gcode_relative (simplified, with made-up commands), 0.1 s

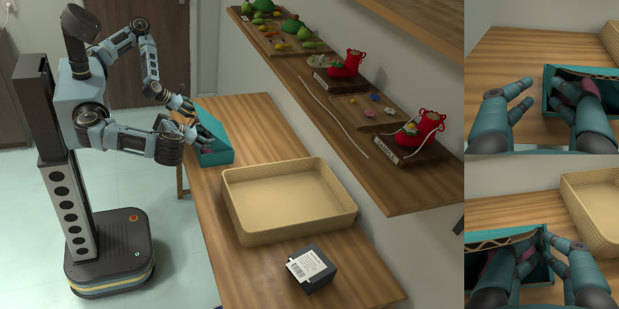R 509 -98 134, 86 -2 -50, -7 -99 -7, 0, tips 19 -6 131, 19 8 131, -19 7 132, -19 -6 131. L 482 122 152, 82 0 -58, 3 -100 4, 25, tips 19 21 131, 19 -21 131, -19 -21 131, -19 20 131. Base. Camera 211 -1249 1070, 25 72 -64, 96 -28 7

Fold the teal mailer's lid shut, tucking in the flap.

T1 G91 G1 X-0.1 Y0.3 Z-0.1
T2 G91 G1 X3.1 Y11.5 Z2.7 A1.5 B2.2 C-2.8 S62.0
T2 M100 (thumb) 0.0 12.0 0.0
T2 M100 (index) 0.0 -11.8 0.0
T2 M100 (middle) 0.0 -12.3 0.0
T2 M100 (ring) 0.0 11.9 0.0
